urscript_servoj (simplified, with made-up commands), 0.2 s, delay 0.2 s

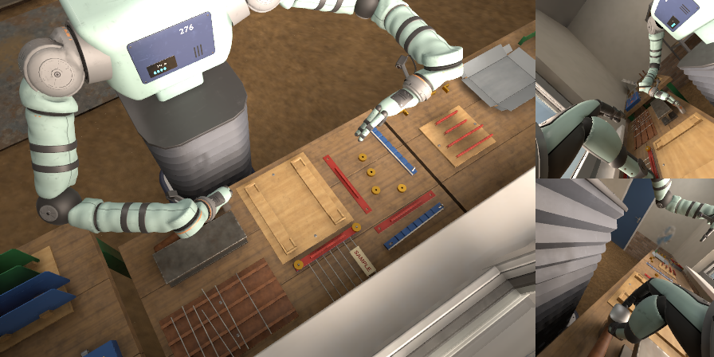R joints 33 37 -50 104 104 -78 -20, 316 -49 63, -25 7 -97, -9 99 10, 13, tips 13 21 104, 12 55 105, 5 37 53. L joints 26 71 -10 92 159 -93 -40, 438 313 293, 1 -44 -90, -16 89 -43, 81, tips 13 11 103, 18 -86 105, 3 -90 105. Torso joints 261. Base. Camera 708 -135 1001, -37 22 -90, 52 85 0
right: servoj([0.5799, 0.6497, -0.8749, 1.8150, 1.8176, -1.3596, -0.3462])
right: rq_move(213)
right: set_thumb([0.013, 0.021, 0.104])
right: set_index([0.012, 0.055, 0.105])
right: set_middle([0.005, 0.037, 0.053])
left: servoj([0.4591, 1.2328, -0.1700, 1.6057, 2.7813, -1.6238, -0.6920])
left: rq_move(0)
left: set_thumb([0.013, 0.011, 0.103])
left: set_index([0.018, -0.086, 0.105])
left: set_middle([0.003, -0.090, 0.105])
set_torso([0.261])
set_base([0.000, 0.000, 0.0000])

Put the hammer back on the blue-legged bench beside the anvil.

right: servoj([0.4952, 0.6707, -0.8662, 1.9532, 1.6543, -1.3228, -0.3041])
right: rq_move(255)
right: set_thumb([0.015, 0.038, 0.099])
right: set_index([0.015, 0.039, 0.100])
left: set_index([0.018, -0.090, 0.104])
